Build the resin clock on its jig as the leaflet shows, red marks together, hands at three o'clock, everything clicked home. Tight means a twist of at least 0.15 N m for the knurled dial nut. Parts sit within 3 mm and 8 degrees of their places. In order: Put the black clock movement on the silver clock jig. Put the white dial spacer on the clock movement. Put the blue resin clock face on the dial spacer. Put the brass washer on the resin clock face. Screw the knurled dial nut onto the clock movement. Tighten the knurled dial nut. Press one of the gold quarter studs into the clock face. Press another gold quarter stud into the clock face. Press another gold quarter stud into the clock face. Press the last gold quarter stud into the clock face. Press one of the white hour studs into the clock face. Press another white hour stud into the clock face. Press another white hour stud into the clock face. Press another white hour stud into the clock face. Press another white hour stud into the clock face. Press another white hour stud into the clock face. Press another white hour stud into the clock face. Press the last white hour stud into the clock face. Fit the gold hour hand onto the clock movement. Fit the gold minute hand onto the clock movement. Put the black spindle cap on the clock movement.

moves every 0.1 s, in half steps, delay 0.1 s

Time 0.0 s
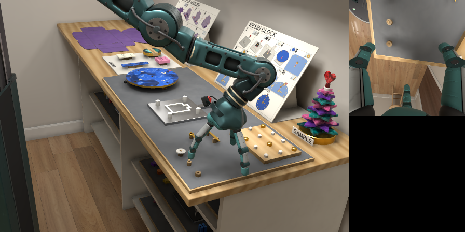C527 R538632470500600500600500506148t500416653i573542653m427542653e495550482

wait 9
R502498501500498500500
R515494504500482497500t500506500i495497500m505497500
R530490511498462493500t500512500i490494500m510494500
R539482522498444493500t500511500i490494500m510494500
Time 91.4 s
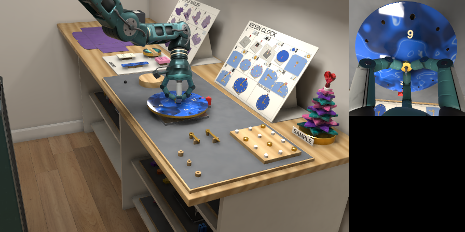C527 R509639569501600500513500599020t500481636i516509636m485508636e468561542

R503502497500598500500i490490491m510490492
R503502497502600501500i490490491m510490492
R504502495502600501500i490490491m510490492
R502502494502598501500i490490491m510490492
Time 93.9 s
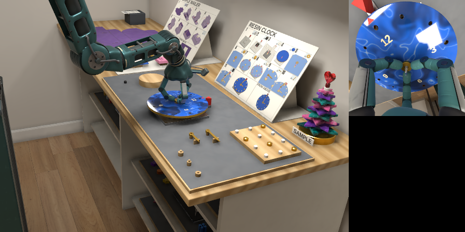C527 R509639568500600500439500421020t500480636i516509636m485509637e445582515

Rt500499500i501500500m499500500
Ri501501500
Rt500498500i502501500m498501500
R498502499t500497500i503502500m497502500
Rt500496500i503502500m497502500
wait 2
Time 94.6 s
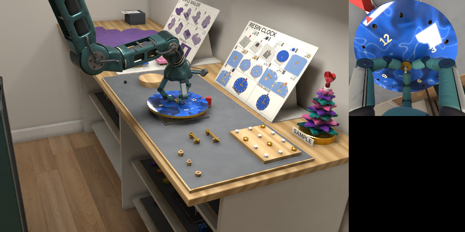C527 R508640568500600500439500420027t500476636i519511636m482510637e444582515

Rt500501501m497502500
R502500501500498500500m498501500
R503500500500480500500
R503498500500454500500
R504498498500428500500
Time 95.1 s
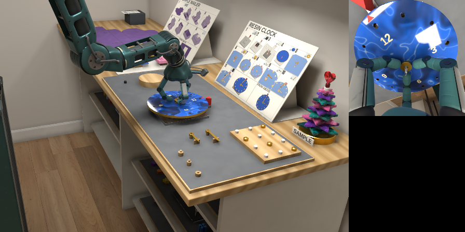C527 R509640568500600500444500417029t500477637i520511636m480512637e445582515

R503500500500408500500
R503500500500400500500
R504500501500398500500
R504498501502396501500
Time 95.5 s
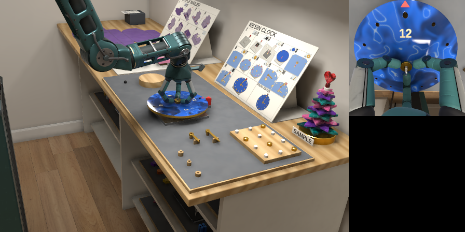C527 R509640567501600499513499401029t500477637i520511636m480512637e456578518

R503498500502396501500
R502500501500396500500
R502500501498398499500
R502498501499398502500
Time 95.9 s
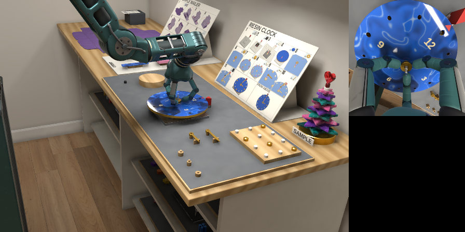C527 R509640568501600500578499438029t500477637i520511636m480512637e468570525

R502498501499398502500
R500500503500396500500
R500500503500396500500
R499498502500396500500
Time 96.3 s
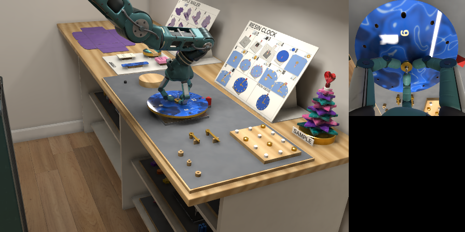C527 R510640568500600500600500499029t500477637i520511636m480512637e475562533

R499498502498398499500
R497500503498398499500
R497500503500396500500
R499500502500396500500
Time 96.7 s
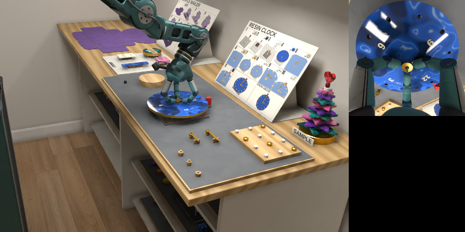C527 R509640568500600500566500575029t500477637i520511636m480512637e474557542

R499500502498396499500
R499500502500396497500
R497502500500398500500
R496502499500398500500
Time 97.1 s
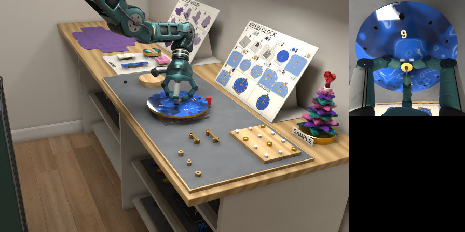C527 R510640568500600500504500600029t500477637i520511636m480512637e466564541

R497500500501396498500
R498500499500396497500
R498500499500396497500
R497502497500398500500
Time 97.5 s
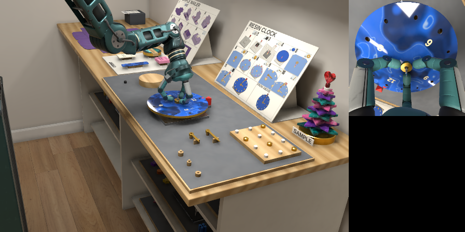C527 R509640568500600500427500569029t500477637i520511636m480512637e452576530

R497502497500398500500
R500500497501396498500
R500500497501398498500
R500500497501414498500
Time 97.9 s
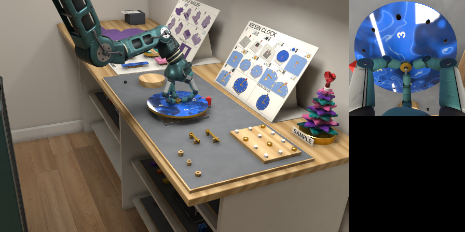C527 R509640568500600499400500499029t500477637i520511636m480512637e445581520

R501500498501432498500
R501500498502460501500
R501500498502484501500
R500500500
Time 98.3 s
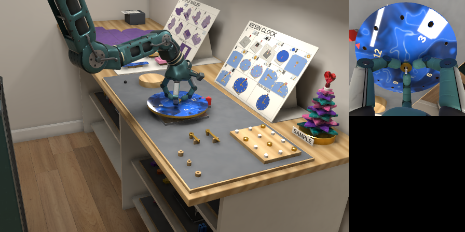C527 R509640568500600500409500458029t500477637i520511636m480512637e444582517

hold
Rt500502500i498499501m502499500
Rt500505500i496498501m505497500
Rt500505500i496498500
Rt500499500i495497500m505497500
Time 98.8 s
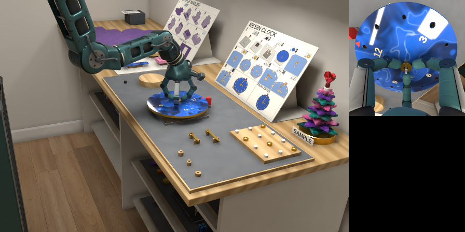C527 R509640568500600500409500458024t500479637i518510637m483510637e443582517

Ri495497499m502499499
Rt500502498i497498498m503498497
Rt500508496i491495493m510494493
Rt500511494i488493490m513493490
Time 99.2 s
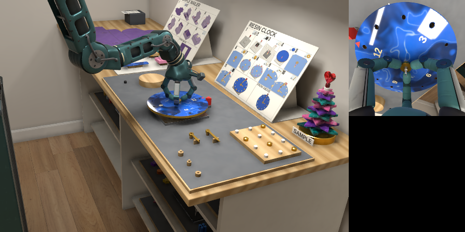C527 R509640568500600500409500458021t500478637i515509637m484509637e443582517

R502502501500504500500t500509495i490494492m511493492
R500502500500522500500i489494492m512493492
R499502502500544500500i488493491m513493491
R499502502499570502500t500510494
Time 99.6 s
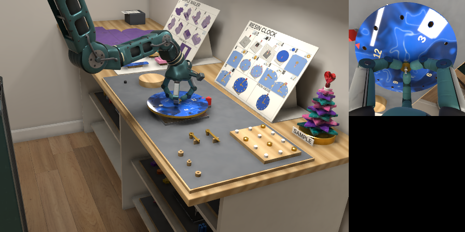C527 R509640568500600501405500468020t500480636i515508636m485509636e444582518

R499502502499592502500i487493490m514492490
R500502503499602502500t500511494i487492490
R502502501497604500500t500512493i486492489m515492489
R502502501499604502500m516491488
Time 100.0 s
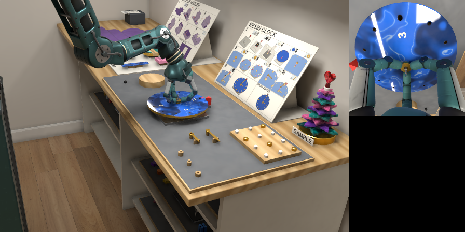C527 R509640568500600501403500525020t500480636i515508636m485509636e447580524

R502502501499604502500t500512492i485492488
R502502501499604502500
R503502500499604502500
R503502500499604502500
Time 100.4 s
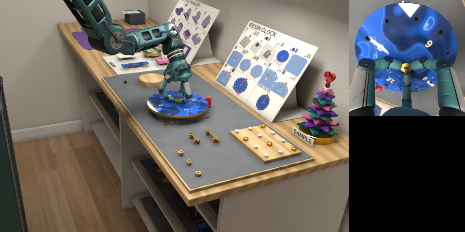C527 R509640568501600500447500585020t500480636i515509636m485509636e456572535

R503502500500604503500
R503502497502604501500
R503502497502604501500
R503502497500604503500
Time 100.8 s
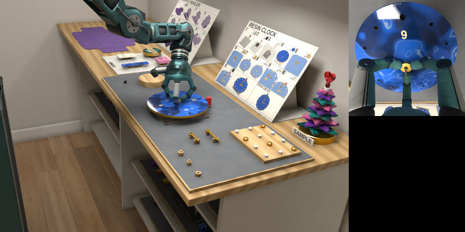C527 R509640569501600500521500598020t500480636i515509636m485509636e468562542

R503500497500604503500
R501500496502604501500t500513492i484492488m517491487
R501502496502604501500
R501502496502604501500
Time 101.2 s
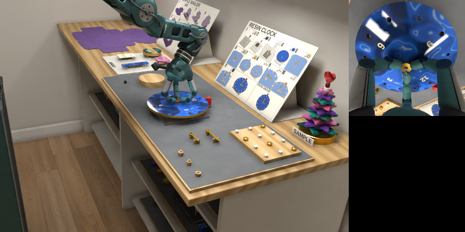C527 R510640568500600499583500556020t500480636i515509636m485509636e477555541

R501502496503604500500
R498502496501604498500
R498502496501604498500
R498502496503604500500
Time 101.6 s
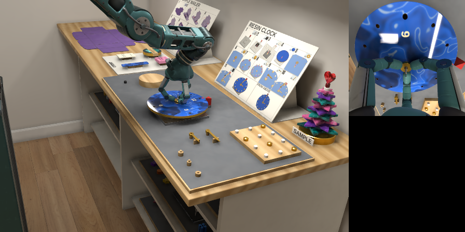C527 R510640568500600498597499474020t500480636i515509636m485509636e472566529

R498502496503604500500i484492488m517492487
R498502496503604500500i484492488m517492487
R497502497501606498500i484492488m517492487
R497502497501606498500i484492488m517492487
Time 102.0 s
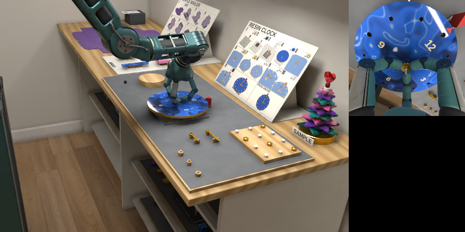C527 R510640568499600499552499415020t500480636i515509636m485509636e460576520

R497502497501604498500i484492488m517492487
R496502499501604498500i484492488m517492487
R496502499500602497500i484492488m517492487
R497502500500588497500i484492488m517492487
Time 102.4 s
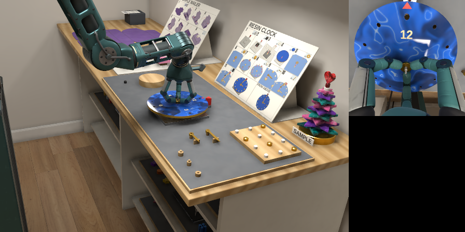C527 R509640567499600499487499401020t500480636i515509636m485509636e451580516

R497500500501570498500i484493488m517492487
R499500502501542498500i484493488m517492487
R499500502500516497500t500513491i484493488m517492487
Ri484493488m517492487
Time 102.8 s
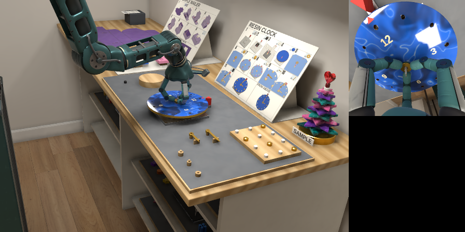C527 R509640567499600500439499420020t500480636i515509636m485509636e445582515

Ri484493488m517492487
Rt500511493i487494491m514494490
Rt500504498i495498497m506497497
Rt500499500i501500500m500500501
Rm499501500
Rt500498500i502501500m498501500
Rt500497500i502501500m497502500
Rt500496500i503502500m497502500
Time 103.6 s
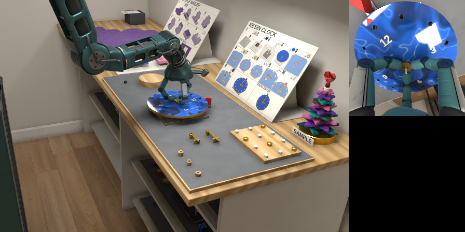C527 R509640568500600500439500420024t500478636i517510636m483510636e445582515

hold
Rt500500499
Rt500501500i502501500m498501500
R500500500500498500500
R500500500500478500500
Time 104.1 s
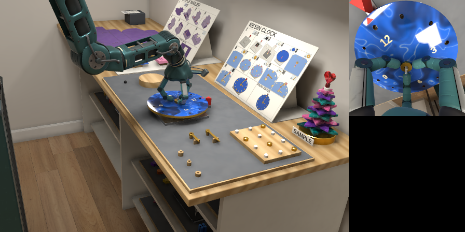C527 R509640568500600500439500420029t500476636i519511636m481511636e445582515

R501500498500454500500
R503500497500430500500
R503500500500410500500
R503500500500398500500
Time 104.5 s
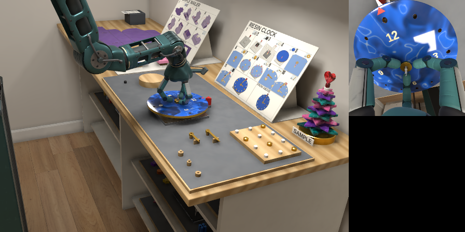C527 R509640567500600499466499406030t500476636i520512636m480512636e448581515

R504498501502396501500
R504498501502396501500
R502500501500396500500
R502500501500398500500
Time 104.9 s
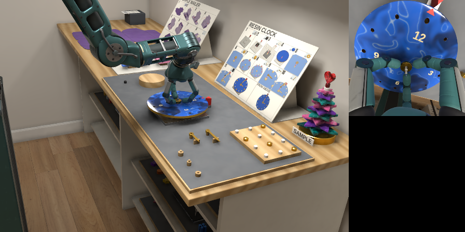C527 R509640567500600500541499409030t500476636i520512636m480512636e459576519

R502498501500398500500
R502498501500396500500
R502500501499396502500
R500500503499398502500
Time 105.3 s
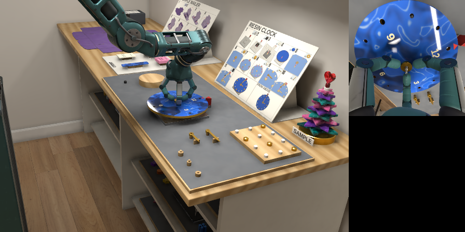C527 R510640568501600500593499462030t500476636i520512636m480512636e470567528

R500498503500398500500
R499498502500396500500
R499498502500396500500
R497500503498396499500
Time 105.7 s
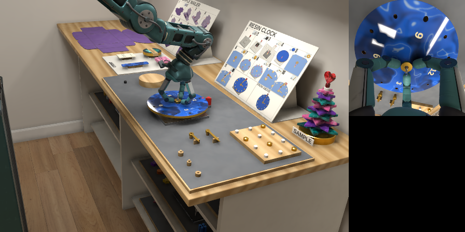C527 R510640568500600500593500537030t500476636i520512636m480512636e477557538

R497500503498398499500
R499500502500398500500
R499502502500396500500
R497502500501396498500
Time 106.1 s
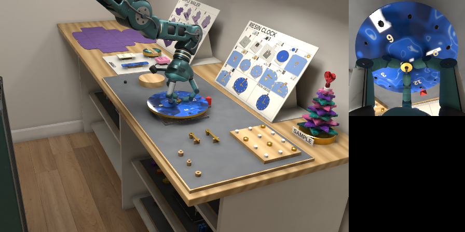C527 R510640568499600500533500594030t500476636i520512636m480512636e469561542

R497500500500398497500
R497500500498396499500
R497500500500396500500
R497502497501398498500
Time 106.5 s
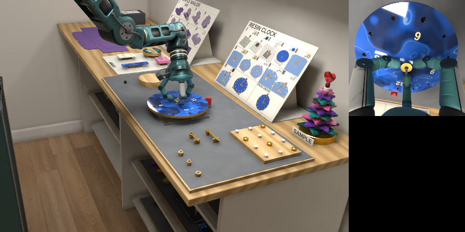C527 R509640568500600500458500591030t500476636i520512636m480512636e457571535

R497502497501398498500
R498500499501396498500
R498500499500396500500
R500500497501396498500
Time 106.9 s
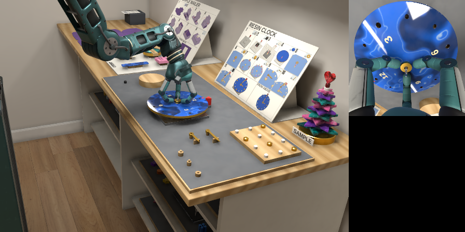C527 R509640568500600500407500536030t500476636i520512636m480512636e448579525

R500500497501400498500
R500500497501414498500
R501500498501432498500
R501500498501458498500
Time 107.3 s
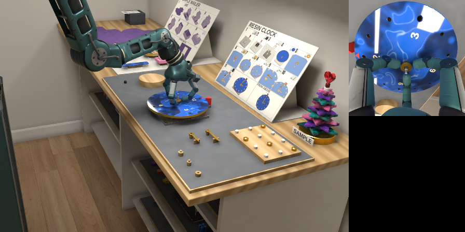C527 R509640568500600500405500470030t500476636i520512636m480512636e444582517

hold
hold
hold
hold
